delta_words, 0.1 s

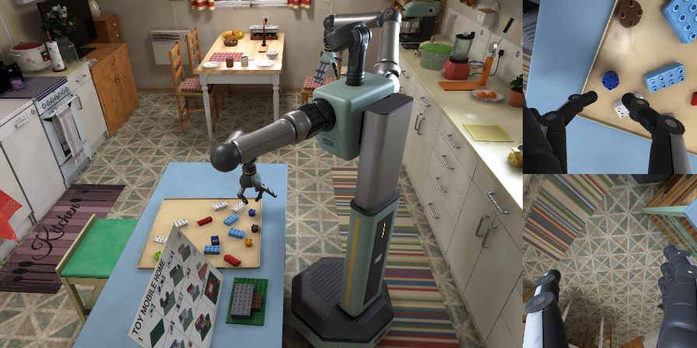R 344 717 1995, 0 100 0, -76 0 -65, 126, tips 0 -75 145, 23 74 147, 0 74 147, -23 74 147. L -74 1020 1310, 1 100 0, -95 1 -32, 31, tips 0 25 145, 23 -102 129, 0 -24 146, -23 -98 133. Base. Camera 1112, -2 56 83, 100 3 0

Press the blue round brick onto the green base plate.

R near 1 L right 1 down 10 away 4 tipaway 0 open 1t500500500i500501500m500500500r500497497 B500500500
